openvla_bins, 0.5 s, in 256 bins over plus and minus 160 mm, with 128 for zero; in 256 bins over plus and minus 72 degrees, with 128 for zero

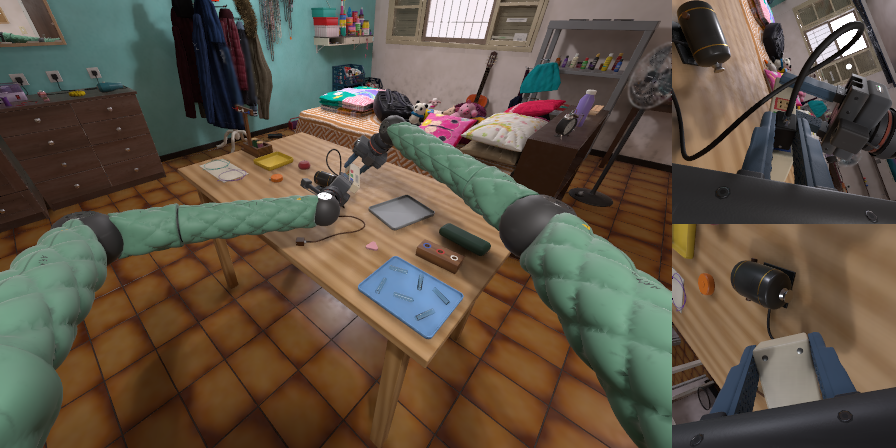R 62 -199 1023, -55 41 73, 81 48 34, 44. L 21 -144 929, 26 -51 82, 59 -59 -55, 17. Camera 566, 0 -81 -58

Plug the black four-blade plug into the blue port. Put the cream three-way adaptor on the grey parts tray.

128 127 127 127 129 129 78 128 129 128 128 127 127 101
